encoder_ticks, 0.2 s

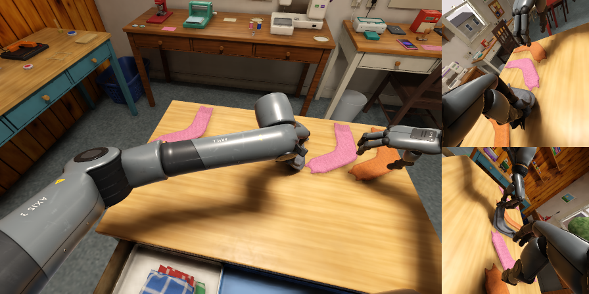R joints -6 33 43 117 77 -98 -55, 424 -477 236, 25 1 -97, 66 73 18, 66, tips 17 6 123, 27 88 125, 6 88 125, -13 41 67. L joints 68 8 -70 88 46 -62 32, 491 -258 208, 3 1 -100, -50 87 -1, 0, tips 15 -35 124, 24 -50 125, 6 -50 125, -14 -42 56. Torso joints 591. Base. Head -7 49. Camera 128 -10 679, 65 -8 -75, -12 -99 0
1985,2418,2534,3384,2922,936,1427,66,17,6,123,27,88,125,6,88,125,-13,41,67,2823,2139,1253,3045,2570,1343,2415,0,15,-35,124,24,-50,125,6,-50,125,-14,-42,56,591,0,0,2048,1969,2602

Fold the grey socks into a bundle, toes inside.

1984,2418,2534,3384,2922,936,1428,66,17,6,123,27,88,125,6,88,124,-13,41,67,2795,2161,1247,3120,2528,1308,2477,0,20,-63,113,23,-37,119,6,-40,118,-13,-42,57,591,0,0,2048,1969,2603
